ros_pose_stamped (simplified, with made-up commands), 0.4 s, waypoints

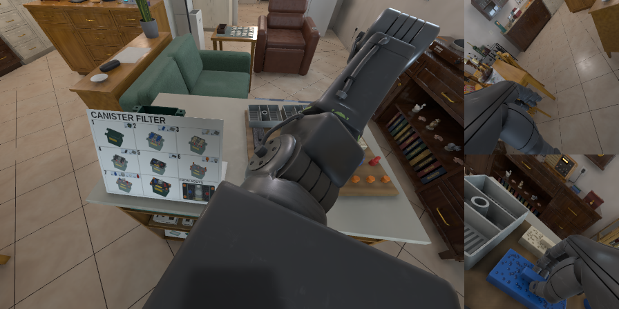R -84 -751 879, 4 -9 -100, -89 -46 0, 7, tips 12 29 104, 19 48 106, 5 49 105, -9 33 52, -18 34 47. L 514 241 1244, 0 0 -100, -100 0 0, 81, tips 13 10 103, 18 -89 104, 3 -90 105, -11 -90 102, -24 -88 86. Base. Head -63 52. Camera 85 -69 1404, 28 -55 -78, -89 -45 0
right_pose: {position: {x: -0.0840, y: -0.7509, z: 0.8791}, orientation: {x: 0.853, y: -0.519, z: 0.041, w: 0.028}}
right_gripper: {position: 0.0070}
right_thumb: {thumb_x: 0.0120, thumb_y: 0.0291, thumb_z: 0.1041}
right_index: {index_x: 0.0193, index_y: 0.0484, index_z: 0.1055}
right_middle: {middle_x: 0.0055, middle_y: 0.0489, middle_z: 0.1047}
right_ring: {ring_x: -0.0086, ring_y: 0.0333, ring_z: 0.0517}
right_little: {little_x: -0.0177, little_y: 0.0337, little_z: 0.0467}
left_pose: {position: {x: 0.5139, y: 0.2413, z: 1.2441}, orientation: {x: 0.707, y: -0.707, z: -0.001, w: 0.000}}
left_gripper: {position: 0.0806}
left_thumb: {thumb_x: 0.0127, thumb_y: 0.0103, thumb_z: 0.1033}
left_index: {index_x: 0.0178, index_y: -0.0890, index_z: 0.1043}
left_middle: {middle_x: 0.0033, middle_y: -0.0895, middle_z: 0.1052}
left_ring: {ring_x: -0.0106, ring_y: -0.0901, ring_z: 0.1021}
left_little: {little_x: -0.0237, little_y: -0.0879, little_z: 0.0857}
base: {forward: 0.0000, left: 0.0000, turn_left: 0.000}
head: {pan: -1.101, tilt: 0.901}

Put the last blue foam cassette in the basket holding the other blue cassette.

right_pose: {position: {x: -0.0484, y: -0.7586, z: 0.9291}, orientation: {x: 0.852, y: -0.519, z: 0.060, w: 0.021}}
right_gripper: {position: 0.0000}
right_thumb: {thumb_x: 0.0141, thumb_y: 0.0463, thumb_z: 0.0980}
right_index: {index_x: 0.0177, index_y: 0.0383, index_z: 0.1018}
right_middle: {middle_x: 0.0049, middle_y: 0.0409, middle_z: 0.1010}
right_ring: {ring_x: -0.0085, ring_y: 0.0332, ring_z: 0.0492}
right_little: {little_x: -0.0177, little_y: 0.0337, little_z: 0.0443}
left_pose: {position: {x: 0.5137, y: 0.2418, z: 1.2441}, orientation: {x: 0.707, y: -0.707, z: 0.000, w: 0.000}}
head: {pan: -1.099, tilt: 0.901}
